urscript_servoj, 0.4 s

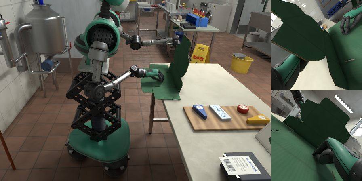R joints -5 22 -41 124 -56 -46 64, 439 -43 792, 64 5 -77, 77 7 64, 0, tips 11 49 120, 22 48 125, 4 55 128, -12 47 121, -28 49 109. L joints 57 20 -23 59 81 -82 -71, 620 125 847, 6 -28 -96, -17 94 -29, 29, tips 53 -105 74, 27 -143 96, 4 -153 102, -18 -144 98, -40 -122 85. Torso joints 216. Base. Camera 153 -1278 1402, 8 87 -49, 100 -7 3
servoj([-0.0945, 0.3763, -0.7169, 2.1592, -0.9799, -0.8100, 1.1166]) # right
rq_move(255) # right
set_thumb([0.011, 0.049, 0.120]) # right
set_index([0.022, 0.048, 0.125]) # right
set_middle([0.004, 0.055, 0.128]) # right
set_ring([-0.012, 0.047, 0.121]) # right
set_little([-0.028, 0.049, 0.109]) # right
servoj([0.9999, 0.3474, -0.3932, 1.0251, 1.4130, -1.4335, -1.2347]) # left
rq_move(178) # left
set_thumb([0.053, -0.105, 0.074]) # left
set_index([0.027, -0.143, 0.096]) # left
set_middle([0.004, -0.153, 0.102]) # left
set_ring([-0.018, -0.144, 0.098]) # left
set_little([-0.040, -0.122, 0.085]) # left
set_torso([0.216])
set_base([0.000, 0.000, 0.0000])

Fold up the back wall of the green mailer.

servoj([-0.0920, 0.3737, -0.7171, 2.1368, -0.9669, -0.8064, 1.1216]) # right
set_thumb([0.016, 0.048, 0.122]) # right
set_index([0.021, 0.043, 0.123]) # right
set_middle([0.004, 0.046, 0.124]) # right
set_little([-0.027, 0.049, 0.109]) # right
servoj([0.7394, 0.4364, -0.3654, 1.3886, 1.4616, -1.4790, -1.1884]) # left
rq_move(176) # left
set_thumb([0.057, -0.104, 0.074]) # left
set_index([0.027, -0.144, 0.097]) # left
set_base([0.000, 0.000, 0.0001])
